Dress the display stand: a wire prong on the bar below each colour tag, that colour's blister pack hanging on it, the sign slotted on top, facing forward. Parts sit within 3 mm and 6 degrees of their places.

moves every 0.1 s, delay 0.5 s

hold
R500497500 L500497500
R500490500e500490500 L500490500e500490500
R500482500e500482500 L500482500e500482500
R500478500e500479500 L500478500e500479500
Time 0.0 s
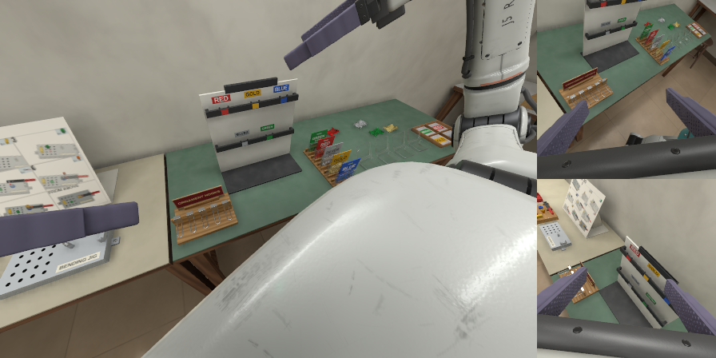C548 R513523360424559528532496595128e601546325 L448547280543566562589459481128e385552193 E456548

R500480500e500480500 L500480500e500480500
R500485500e500484499 L500485500e500483498
R500493500 L500493500
hold
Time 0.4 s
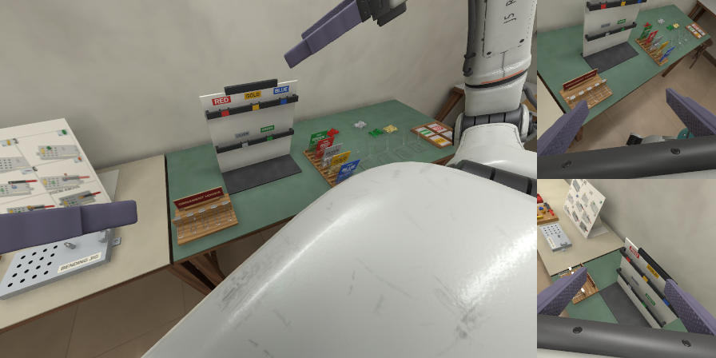C548 R513522360424559528532496595128e601547325 L448547280543566562589459481128e385553193 E456548

hold
hold
hold
hold
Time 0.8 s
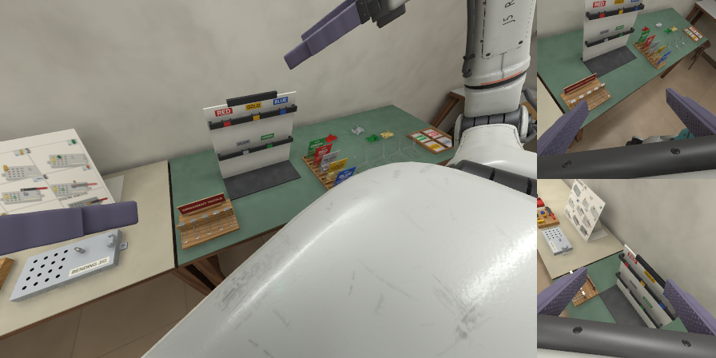C548 R513523360424559528532496595128e601546325 L448547280543566562589459481128e385552193 E456548

B500500496
B499500489
B498500481
B496500473
R501500500 L501500500 B496500465
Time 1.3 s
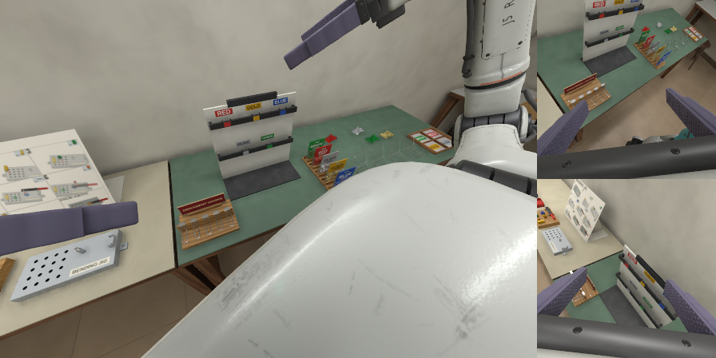C548 R512523360424559528532496595128e601546325 L448547280543566562589459481128e385552193 E456548

B495500458
R501500500 B494500451
B493501444
L501499500 B493501438
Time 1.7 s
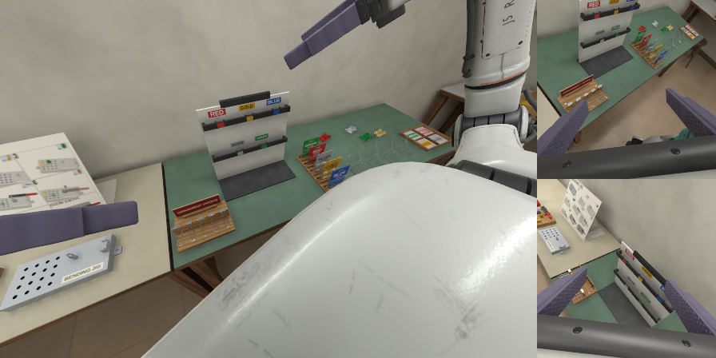C548 R513523360424559528532496595128e601546325 L448547280543566562589459481128e385552193 E456548

B493500433
R501500500 B492500429
B491501425
B491501422
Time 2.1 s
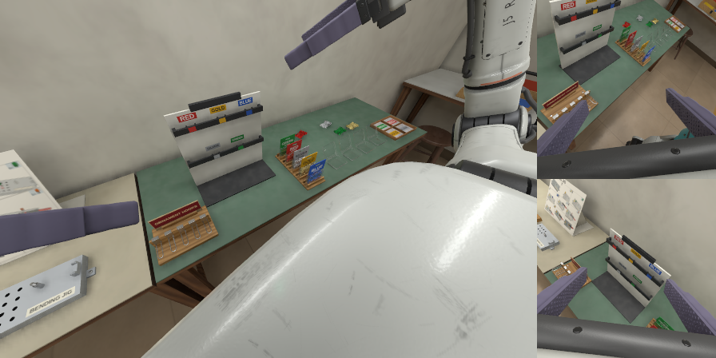C548 R513523360424559528532496595128e598546327 L448547280543566562589459481128e385552191 E456548

B491501419
B491501418
B491501417
B490500418
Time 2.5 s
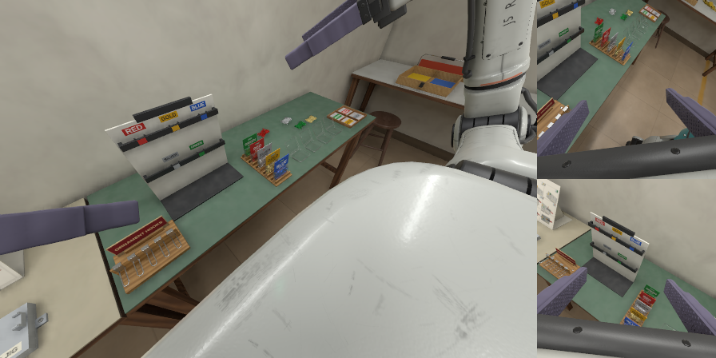C548 R513523360424559528532496595128e601546325 L448547281543566562589459481128e385551193 E456548

L500500500 B490500419
B491501421
B492501423
B492501427
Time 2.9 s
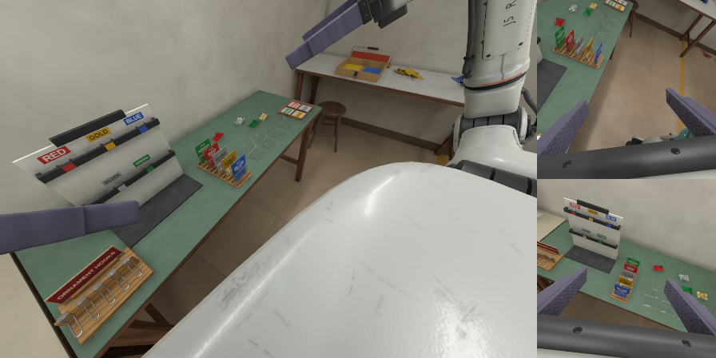C548 R513523360424559528532496595128e597546328 L448547281543566562589459481128e386552190 E456548

B492500431
B492500436
B493500442
R499500500 B494501448
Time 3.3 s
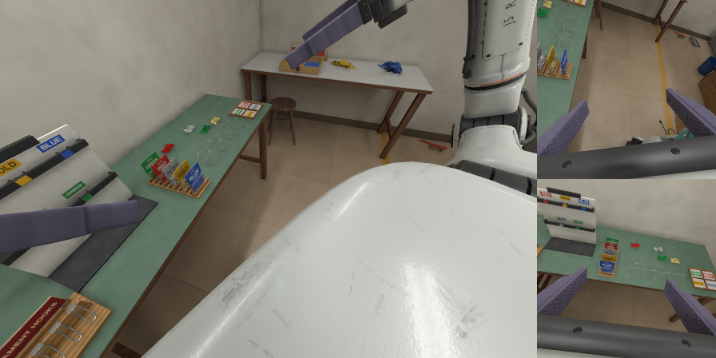C548 R513522360424559528532496595128e597546328 L448547281543566562589459481128e385552190 E456548

B495501455
B496500462
R499500500 B497500470
L499500500 B498500478
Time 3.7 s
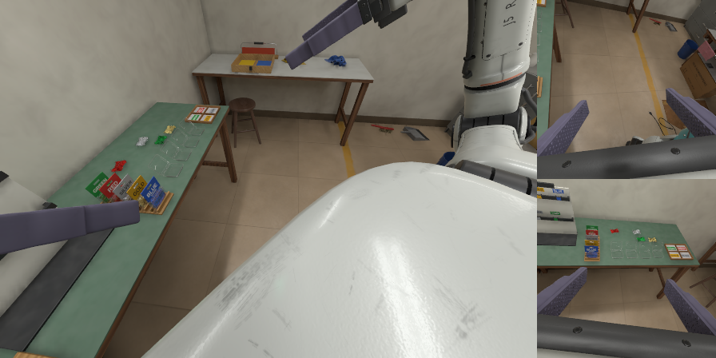C548 R513522360424559528532496595128e598546327 L448547281543566562589459481128e385552191 E456548

R498500500 L499500499 B498500486
L499500499
B506500499
B519500501
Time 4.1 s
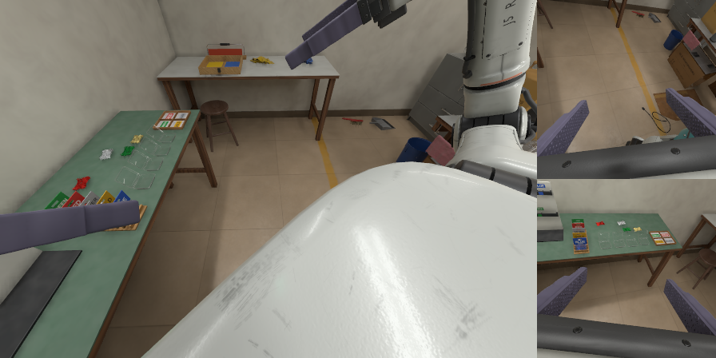C548 R513522360424559528532496595128e599546326 L448547281543566562589459481128e385552192 E456548

B533500501
B545500501
B553500500
B559500500
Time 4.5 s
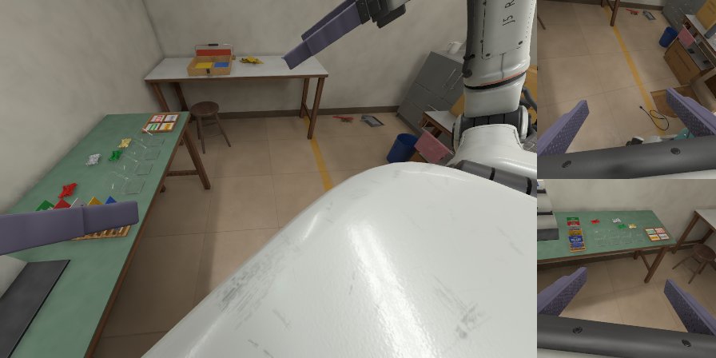C548 R513522360424559528532496595128e601546325 L448547280543566562590460481128e385552193 E456548

B561500501
B559500501
B553500501
B544500501
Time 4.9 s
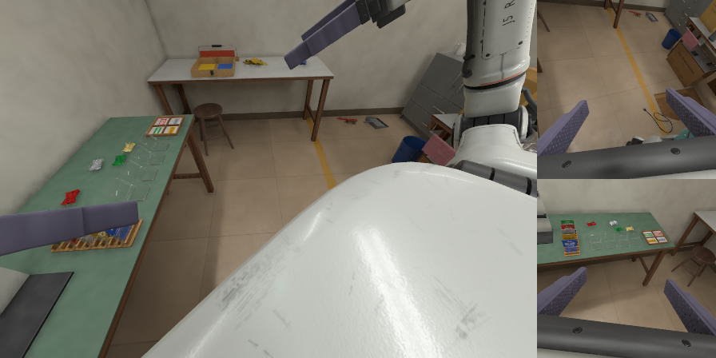C548 R513522360424559528532495595128e603546323 L448547280543566562590460481128e387552191 E456548

B533500500
B519500500
B507500501
B500500508
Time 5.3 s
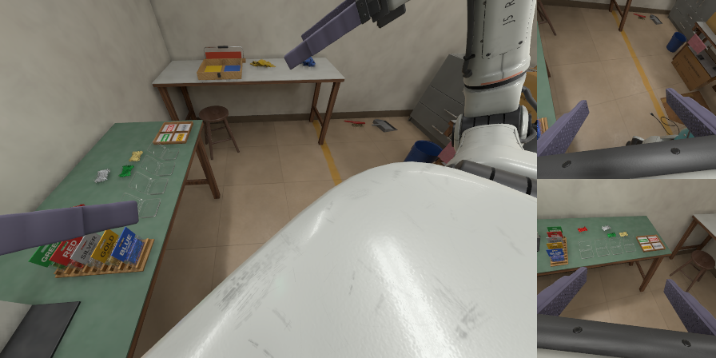C548 R513523360424559528532496595128e603546322 L448547280543566562589459481128e387551191 E456548

B498500519
R498500500 B499500532
B500500544
L499500499 B501500554
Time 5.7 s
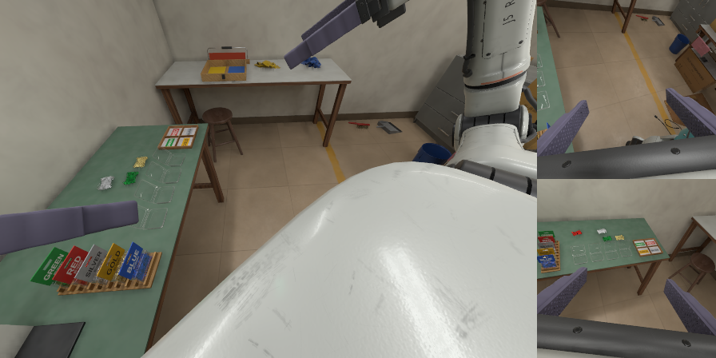C548 R513523360424559528532496595128e602546324 L448547280543566561589459481128e386551193 E456549

L499500499 B501500561
R499500500 B501500568
B500500573
B500500576
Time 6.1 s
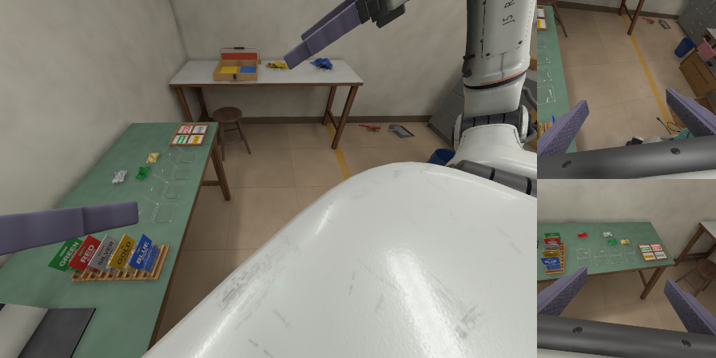C548 R512522360424559528532496595128e603546323 L448547280543566562589459481128e385552195 E456548

L500500499 B500500577
B500500575
B500500572
B500500567
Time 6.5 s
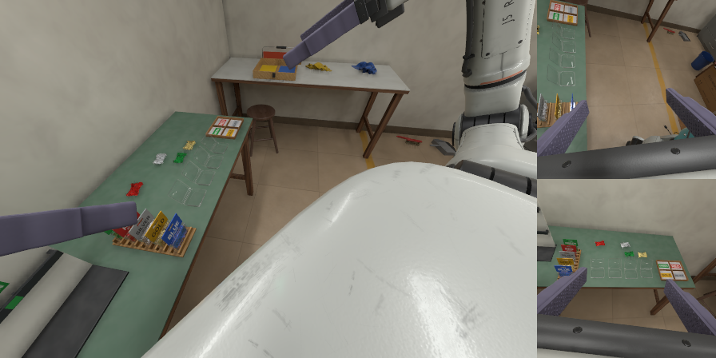C548 R512522360424559528532496595128e604546322 L448547280543566562589460481128e384552196 E456548

B500500560
B500500551
B500500540
R501500500 L501500501 B500500529
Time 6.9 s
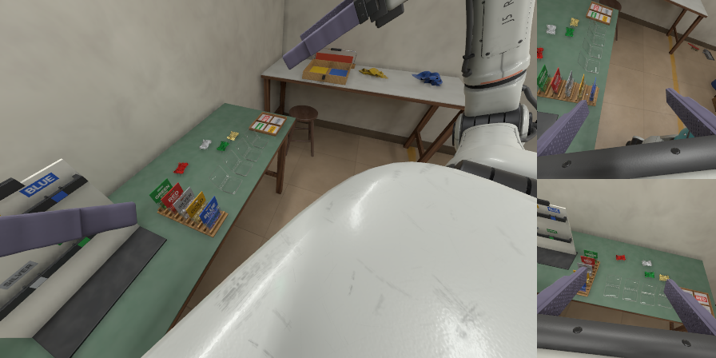C548 R512522360424559528532496595128e604545322 L447547280543566562589459481128e384552196 E456548

B500500517
R502500500 L501500501
hold
hold
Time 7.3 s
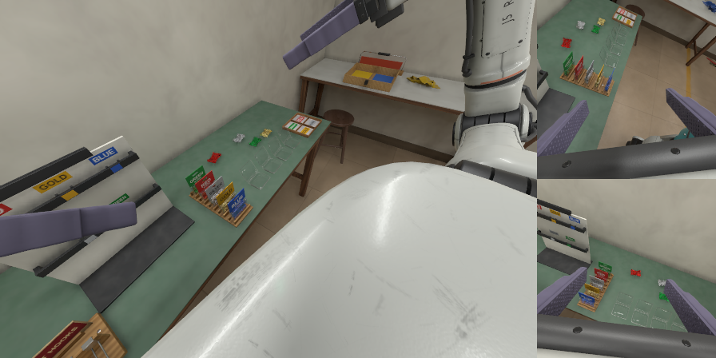C548 R512522360424559528532496595128e603545324 L448547280543566562589459481128e385552195 E456548

hold
hold
E504500
E522498
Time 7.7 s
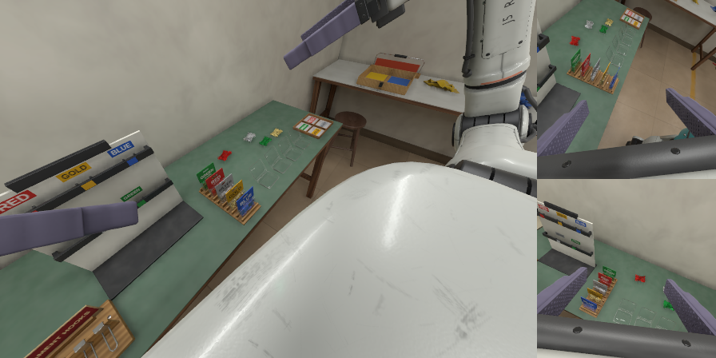C548 R512522360424559528532496595128e601546325 L448547280543566562589459481128e385552193 E456548

E552496
E586493
E614491
E629490
E629490
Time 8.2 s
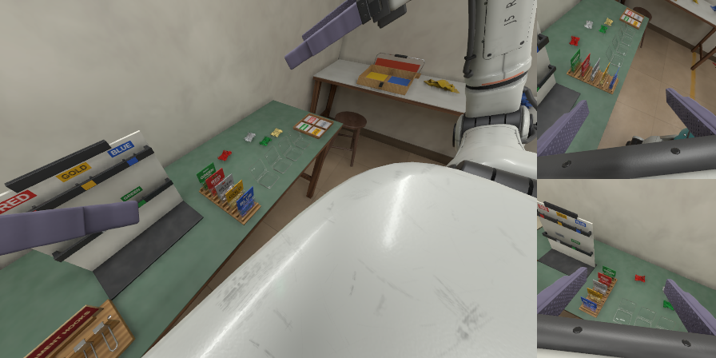C548 R514522360425559529533496594128e602546324 L448547281543566561589459480128e385552194 E457548

E612492
E582494
hold
hold
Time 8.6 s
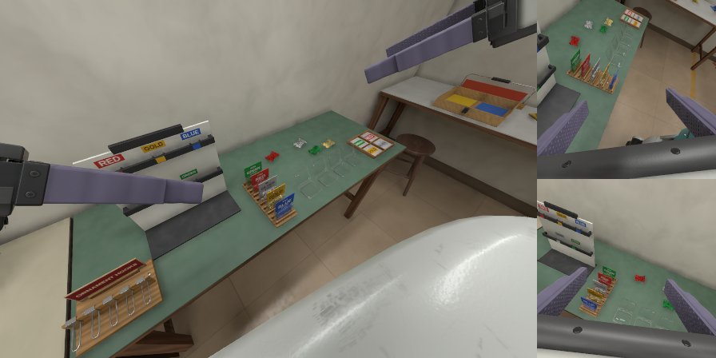C546 R559523346440559554564496576128e628546280 L469548296563566541576459449128e379552238 E478547

hold
hold
hold
hold
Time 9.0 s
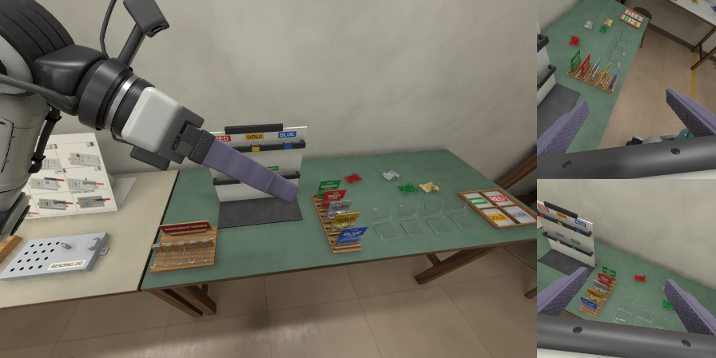C544 R603524307470559575592496540128e636547218 L501548302575566509546459421128e394553291 E504545

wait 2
R502502501500501500500
R505506503499502501500
R508512506497503502500
R511518508496505503500e499510504
R513523510496506504500e498515505
R514528513495507505500e497517506
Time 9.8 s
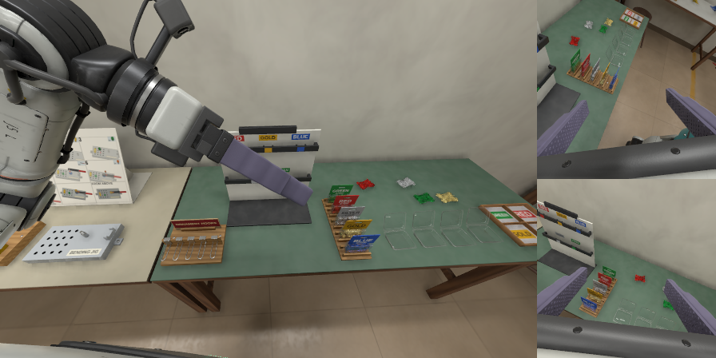C544 R607524303474559576593496536128e635547212 L504548302575566506542459419128e397553295 E507545

R513534515494508505500e496518507
R512538516493508505500e495520509
R509542518492508504500e495520511
R505546519492508504500e493521514
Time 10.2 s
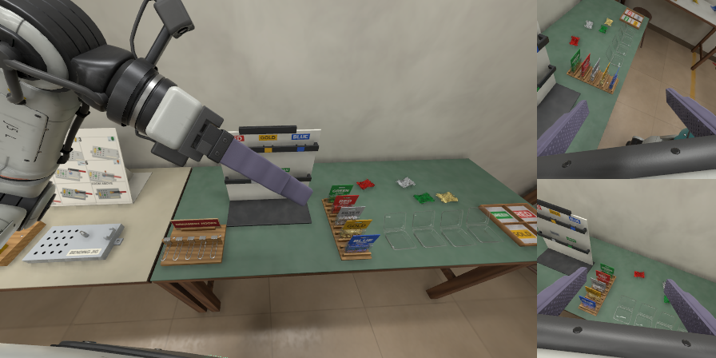C544 R610529305476561575595499531128e635549213 L504548302575566506542460419128e397553295 E507545

R500548520492507504500e492523516
R495549522491506503500e491522519
R489548523491505501500e490520522
R483546523492504500500e489519523
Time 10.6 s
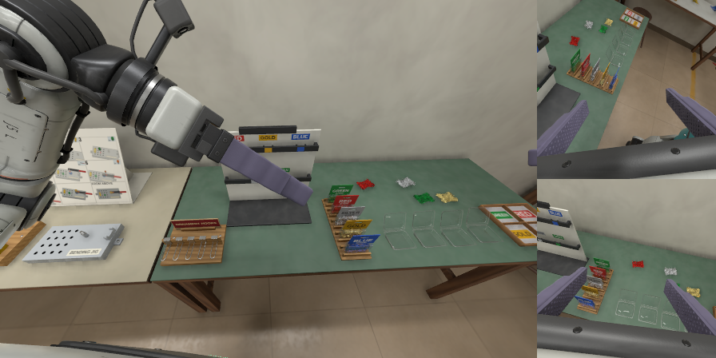C544 R615541310478565573597508522128e633557216 L504548302575566506542459419128e396553295 E507545

R479543523493503499500e488518524
R475539522493502498500e487516526
R472535521494500497500e487513526
R470530521496499496500e487511525
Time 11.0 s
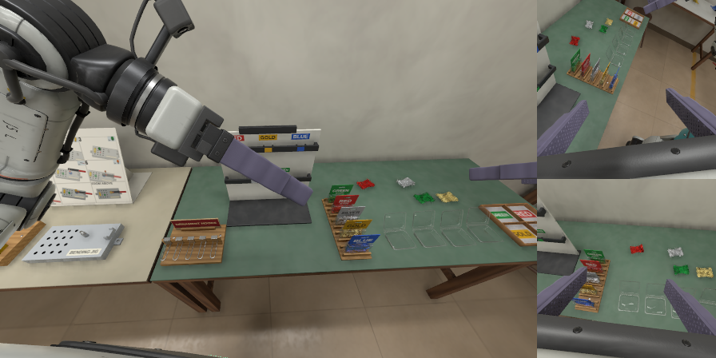C544 R616561319482573566598516510128e630566223 L504548302575566506542460419128e397553295 E507545

R470525519497499495500
R472520517498499495500
R474516515498498495500
R476512513499498495500
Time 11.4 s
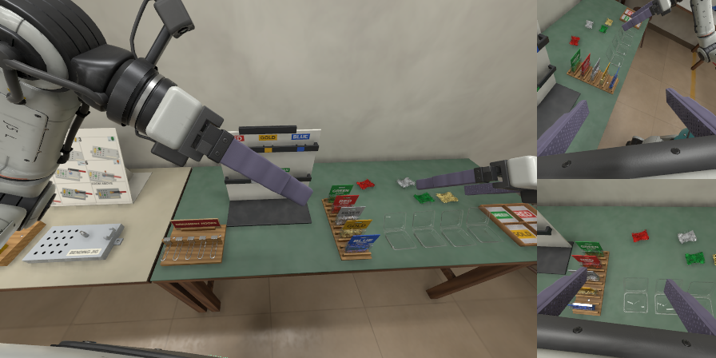C544 R607583330486581556599516502128e625574234 L504548302575566506542460419128e396553295 E507545

R480509511500498495500
R484507508500498496500e494500510
R488504505e497498507
R493502503501500499500
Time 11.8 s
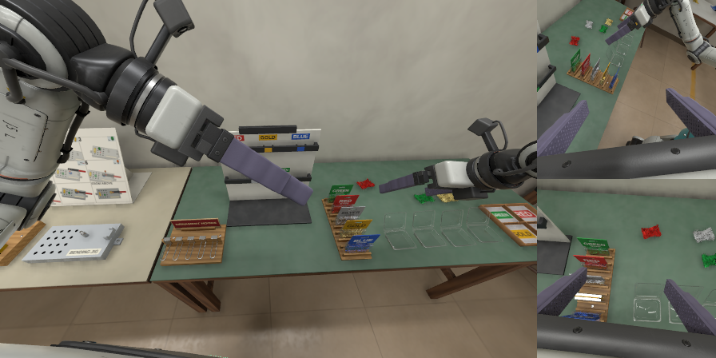C544 R594594339492585551600509502128e619578244 L504548302575566506542460419128e397553295 E507545

hold
hold
hold
R495504500500499500465 L495508502499497502460
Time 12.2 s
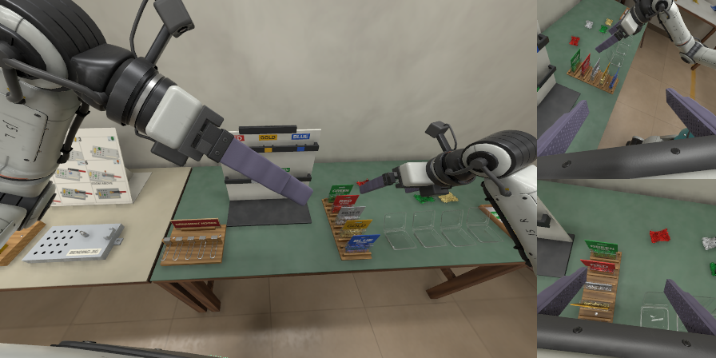C544 R585599343496586550600501505128e615579251 L504548302575566506542459419128e397553295 E507545

R489508500 L490518503499494504460
R482514500 L484529505498491507460
R478518499 L479537507497488509460
R476520499499500500500 L476542508497485510460
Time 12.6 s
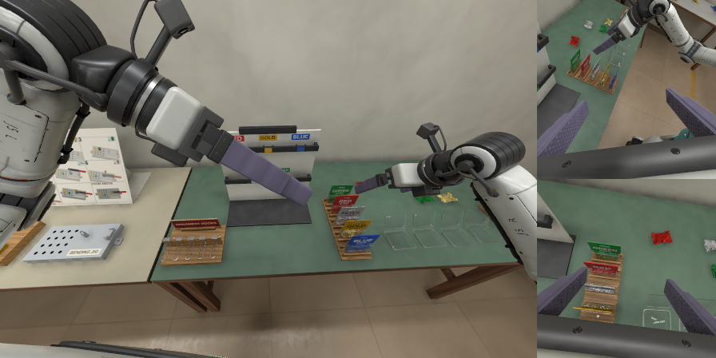C544 R583599344497586551600500505128e614579252 L504548302575566506542459419128e397553295 E507545

R478519499 L475543508498485510460
R483514499 L474543508498485510460
R489509499 L475542507498485510460
R494504500 L475542507499484510474
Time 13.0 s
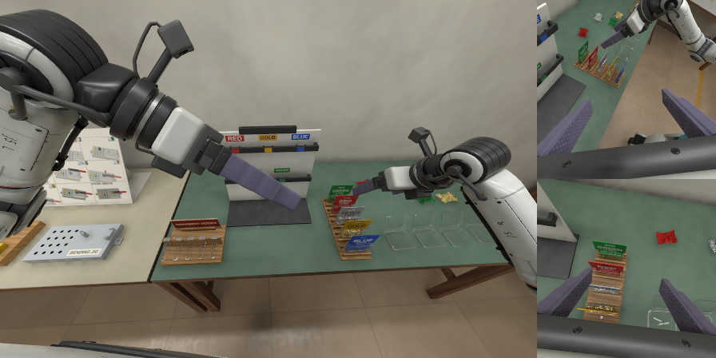C544 R579603344497586551600500506101e613581252 L500556303570570511551461423105e393554292 E507545

R498502500 L475542507499484510500
L475541508500484509500
L475541509500484509500
L475542508501484508500
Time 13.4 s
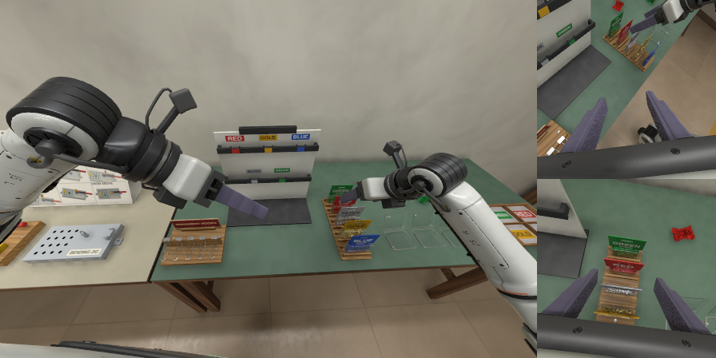C544 R570610344497587550600500506093e608585253 L489574307556580522572467439054e386556285 E507545

L474541507502484508500
L473540506503484508500
L474540506503483508500
L475539506503484507500
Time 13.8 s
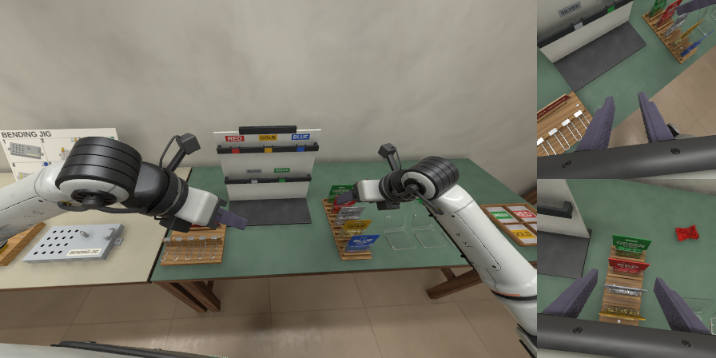C544 R568612344497586550600500506093e607586253 L480590309540587530586476456040e383560280 E507545

L477536506503485506500
L482528505503488505500
L489518503502493504500
L494508501501497502500
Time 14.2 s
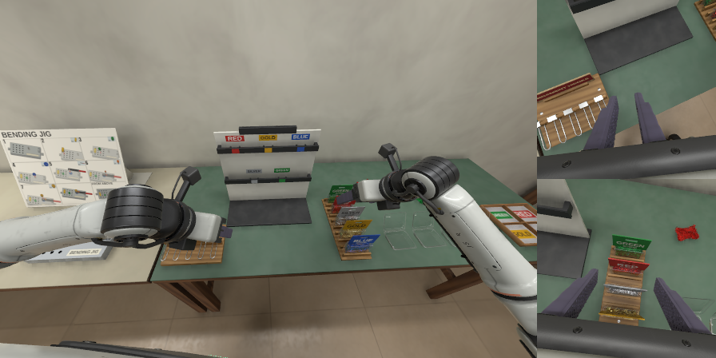C544 R568612344497586550600500506093e608586253 L467611313518590540598489481028e382566275 E507545

hold
L500500500
hold
hold
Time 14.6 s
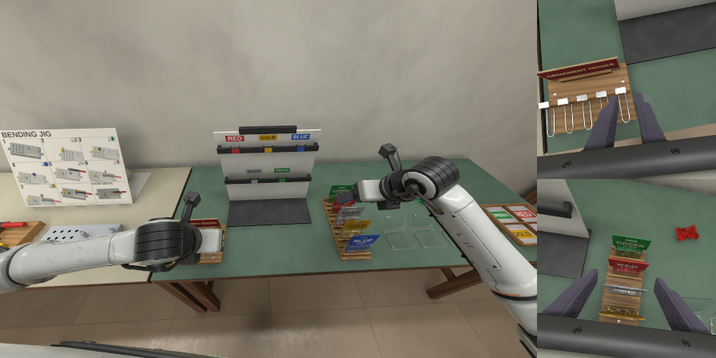C544 R568612344497586550600500506093e608586253 L457626315500589546600498502028e383573271 E507545

hold
L500506499
L500513498500499500500
L500518497
L501519498e501503498
L500516499
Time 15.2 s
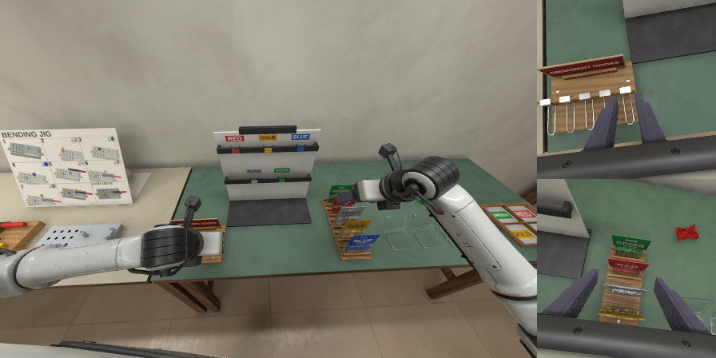C544 R568612344497586550600500506093e608586253 L456628315498588547600500505028e384574271 E507545

L500512500
L500507499
hold
hold
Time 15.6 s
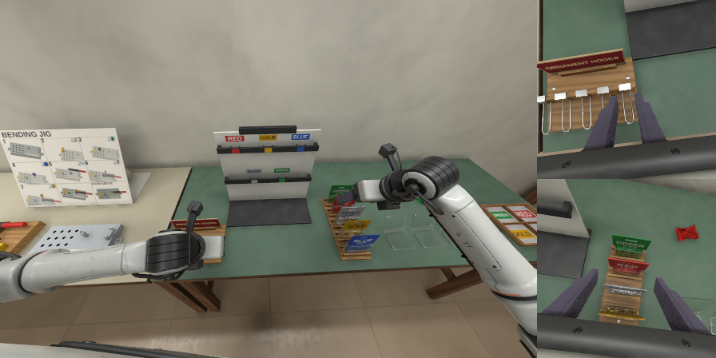C544 R568612344497586550600500506093e608586253 L456633315497589546600500506028e384575269 E507545

L500500500
L500500501500500500485
hold
hold
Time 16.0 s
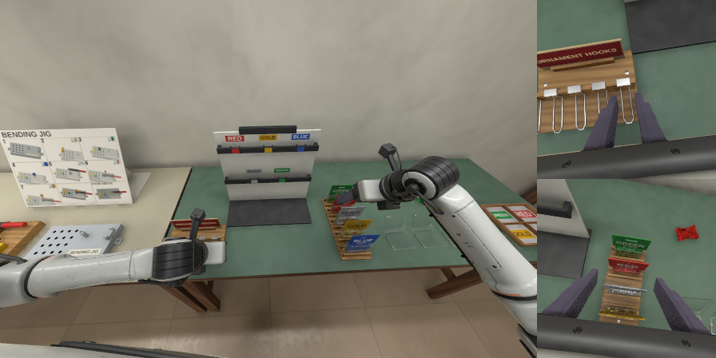C544 R568612344497587550600500506093e608586253 L456638314497589546600500506028e384576269 E507545

hold
hold
hold
L500500500500500500495
hold
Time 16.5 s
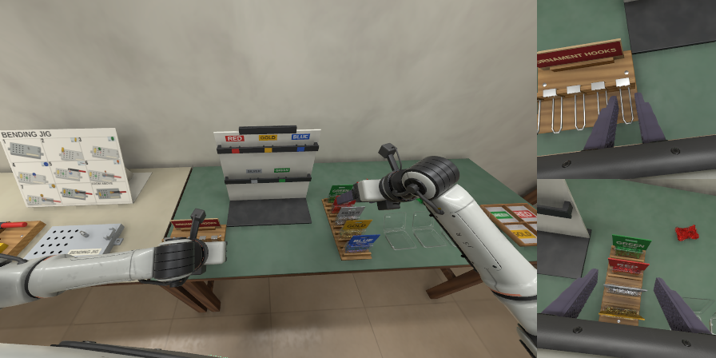C544 R568612344497586550600500506093e608586253 L456638314497589546600500506020e384576269 E507545

hold
L500492500
L500483500
L502476501
L506473504
L516476511
L527482518
L535485523e537503535
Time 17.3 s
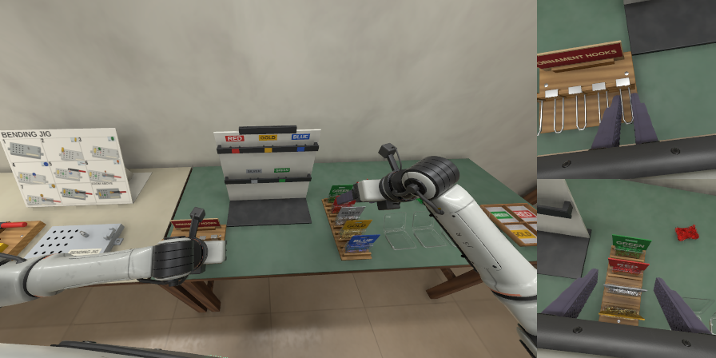C544 R568612344497587550600500506093e608586253 L456636314497589546600500506017e384576269 E507545

L539485526e538489542
L540485527e537477542
L540485527e536470539
L540485526e537474532
